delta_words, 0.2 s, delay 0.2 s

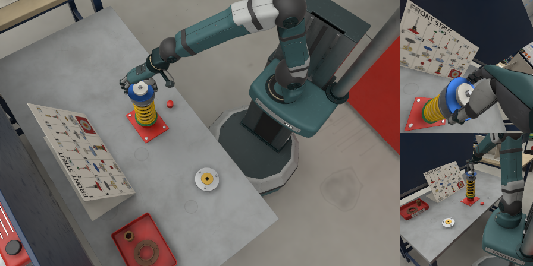R -150 1084 619, 0 100 0, -100 0 -7, 89, tips 15 -5 124, 21 99 125, 4 100 125. Base. Camera 1372, 5 92 39, 100 -6 0

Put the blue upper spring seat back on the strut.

R down 33 close 15t501526501i499481502m501490500 B500500500
